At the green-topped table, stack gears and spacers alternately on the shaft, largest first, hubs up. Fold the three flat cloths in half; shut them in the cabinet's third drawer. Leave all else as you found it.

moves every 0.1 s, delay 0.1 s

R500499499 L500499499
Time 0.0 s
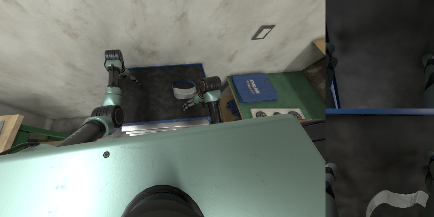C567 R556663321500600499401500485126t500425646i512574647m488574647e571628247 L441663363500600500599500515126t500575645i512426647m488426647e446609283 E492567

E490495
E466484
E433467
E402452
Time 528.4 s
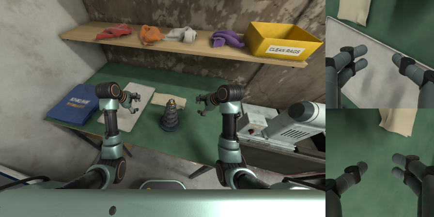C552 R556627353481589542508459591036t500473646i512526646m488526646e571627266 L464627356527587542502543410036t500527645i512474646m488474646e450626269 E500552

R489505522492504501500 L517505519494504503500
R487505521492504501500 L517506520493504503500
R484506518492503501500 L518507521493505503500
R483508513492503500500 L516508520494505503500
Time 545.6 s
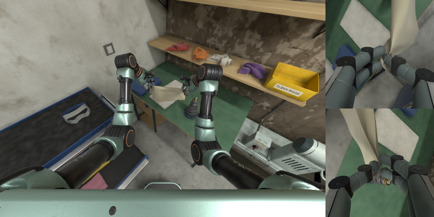C552 R536613374478582552524453585000t500491646i512507647m488508646e546616283 L484613385537584540490547412000t500513644i512500646m488500645e460605294 E500552

B471481583
B471482582
B471482580
B471482579
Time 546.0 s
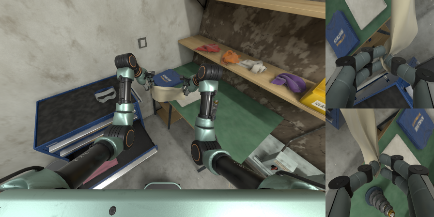C552 R536613374478582552524453585000t500492646i512507647m488508646e546616283 L484613385537584540490547412000t500513644i512500646m488500645e460605294 E500552

B472482578
B474484573
B475485570
B476486565
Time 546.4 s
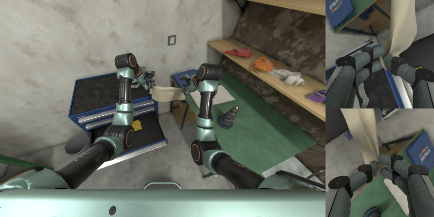C552 R536613375478582552524453585000t500492646i512507648m488508646e546616283 L484613386537584541490547412000t500513644i512500646m488500645e460605294 E500552

B479487558
B481488553
B482489548
B485491540
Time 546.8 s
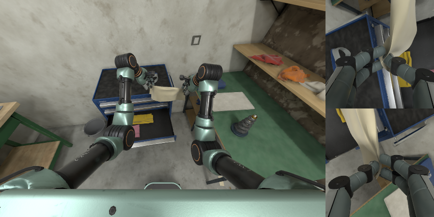C552 R536613375478582552524453585000t500492646i512507648m488508646e546616283 L484613386537584541490547412000t500513644i512500646m488500645e460605294 E500552

B488493534
B491495526
B493497518
B496498511
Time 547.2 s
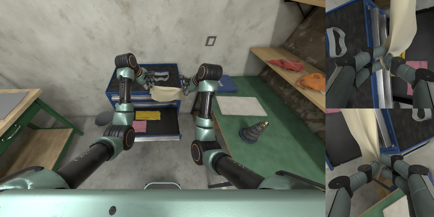C552 R536613375478582552524453585000t500492646i512507648m488508646e546616283 L484613386537584541490547412000t500513644i512500646m488500645e459605294 E500552

hold
hold
hold
hold
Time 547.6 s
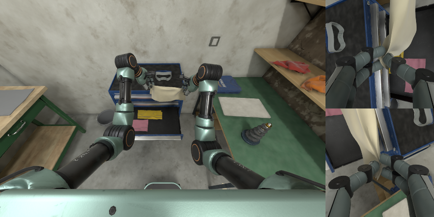C552 R536613375478582552524453585000t500492646i512507648m488508646e546616283 L484613386537584540490547412000t500513644i512500646m488500645e459605294 E500552

hold
R500498498 L500498498
hold
hold
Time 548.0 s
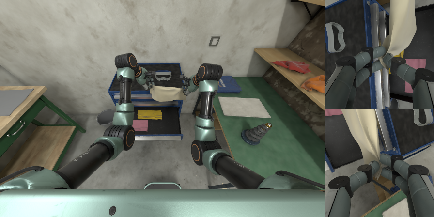C552 R536613374478582552524453585000t500492646i512507648m488508646e546616283 L484612385537584541490547412000t500513644i512500646m488500645e460605294 E500552

R500500499 L499500499
hold
hold
hold
hold
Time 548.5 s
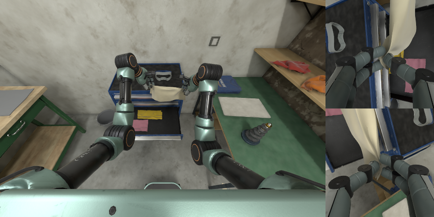C552 R536613375478582552524453585000t500492646i512507648m488508646e546616283 L484612385537584541490547412000t500513644i512500646m488500645e460605294 E500552

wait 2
R500501499 L499501499
R500504498e502504501 L499504499e498503502
R500508498e502509501 L499508499e498508502
R501513499e502513502 L499513499e499512502
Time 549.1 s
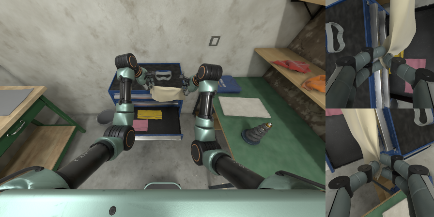C552 R536613374478582552524453585000t500492646i512507648m488508646e546615283 L484613385537584541490547412000t500513644i512500646m488500645e460605294 E500552

R501517499e502517501 L500517500e499516502
R500522499e501520500 L500522500e499520501
R500525499e501522499 L499525499e498522500
R500524499e502522499 L499524499e498522500
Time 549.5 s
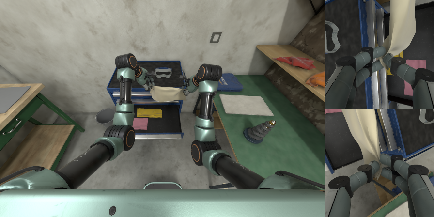C552 R536614374478582552524453585000t500492646i512507648m488508646e546615282 L484613385537584541490547412000t500513644i512500646m488500645e460604293 E500552

R500522499e502521500 L499522499e498521501
R500520499e502520501 L499520499e499519501
R501519498e501519501 L499518499e499518502
R501519498e502520501 L499519499e499519502
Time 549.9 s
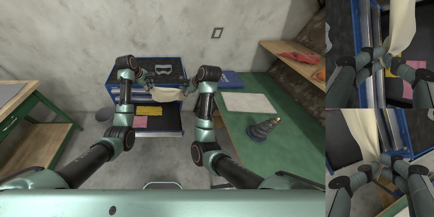C552 R536614375478582552524453585000t500492646i512507648m488508646e546615282 L484614385537584541490547412000t500513644i512500646m488500645e460605293 E500552

R500520499e501520501 L500520499e499519501
R500520499e501520501 L500520499e499519501
R500518499e501519502 L499518500e498518502
R501518499e502519502 L499518500e498518502
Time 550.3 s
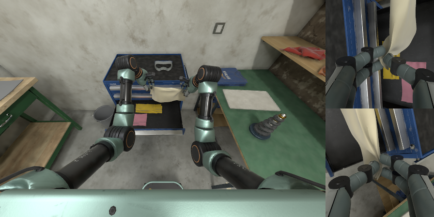C552 R536615374478582552524453585000t500492646i512507648m488508646e546615282 L484614385537584540490547412000t500513644i512500646m488500645e460605293 E500552

R500520499e502520501 L499521499e498520501
R500519499e501520501 L499519499e499519501
R500520499e501520501 L499519499e499519501
R501519499e502520501 L499519499e499519501
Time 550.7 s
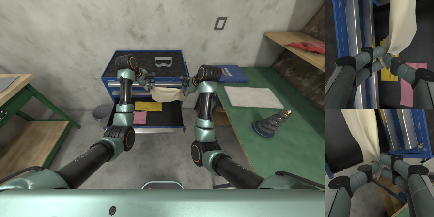C552 R536614375478582552524453585000t500492646i512507648m488508646e546615282 L484614385537584540490547412000t500513644i512500646m488500645e460605293 E500552

R501519499e502520501 L500519499e499519501
R500520499e501520501 L500520499e499519501
R500519499e501520501 L499519499e498519501
R500520498e501521501 L499520499e498520501
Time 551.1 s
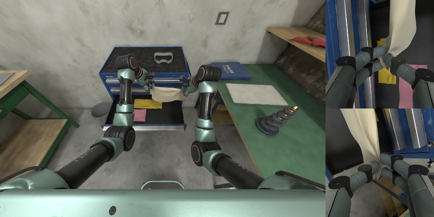C552 R536614375478582552524453585000t500492646i512507648m488508646e546615282 L484614385537584540490547412000t500513644i512500646m488500645e460605293 E500552

R500520499e501521501 L499520500e498520502
R500519499e501520501 L499519500e499520502
R501516499e501518503 L499515499e499518503
R501512499e501516504 L499512499e499515503
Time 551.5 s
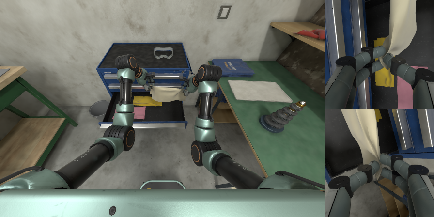C552 R536614375478582552524453585000t500492646i512507648m488508646e546615282 L484614385537584540490547412000t500513644i512500646m488500645e460605293 E500552

R500506499e501509503 L500507499e499509503
hold
L499499499
hold
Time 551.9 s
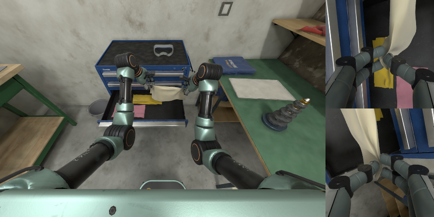C552 R536612375478582552524453585000t500492646i512507648m488508646e546616283 L484612385537584540490547412000t500513644i512500646m488500645e460605294 E500552

hold
hold
hold
hold
hold
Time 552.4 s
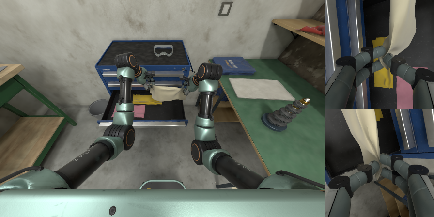C552 R536612375478582552524453585000t500492646i512507648m488508646e546616283 L484612385537584541490547412000t500513644i512500646m488500645e460605294 E500552

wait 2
R500502501 L499502500
R499505503500499499500 L497504501501498501500
R497507505501498498500 L496507502501497502500
R496508507501498498500 L495508502501497502500
R496512509500498497500 L494510503501496502500
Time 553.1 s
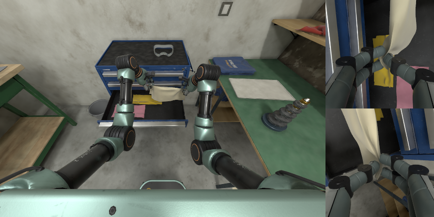C552 R535614376478582552522452585000t500492646i512507648m488508646e545616283 L483614386535584542491547412000t500513644i512500646m488500645e460606293 E500552

R495513512501497497500 L492513505501495503500
R494515513501497497500 L492514505501495504500
R494515513501497497500 L492514505502494504500
R494515513501496496500 L492514505502494504500
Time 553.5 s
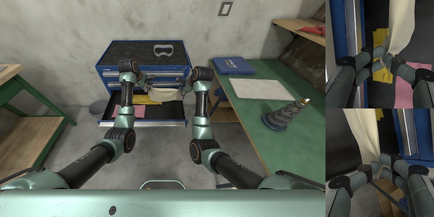C552 R532621382480583552517451585000t500492646i512507648m488508646e544615284 L480620389528585545495548413000t500513644i512500646m488500645e460607292 E500552

R494515513501496496500 L492515505502495504500
R494515513501497497500 L492515505502495503500
R494514512501497497500 L492513505502494503500
R495512510501497497500 L493511504501495503500
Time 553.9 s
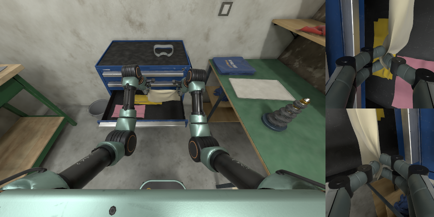C552 R529628388481583552510449586000t500492646i512507647m488508646e543613285 L477627391520585550500551414000t500513644i512500646m488500645e461609289 E500552

R497510508501498497500 L494510503501496503500
R498507506501499498500 L495507502501497502500
R499505504501499499500 L496505501501498502500
R500502502
